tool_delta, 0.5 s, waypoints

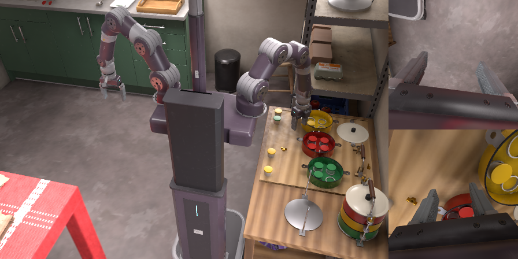R 483 1307 1467, 1 100 0, 86 -1 52, 60. L -468 1129 1539, 0 100 0, -96 0 27, 94. Base. Camera 1396, -3 67 75, 100 5 0

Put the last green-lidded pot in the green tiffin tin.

R646481504500501496500 L500501501500500500500 B500500500
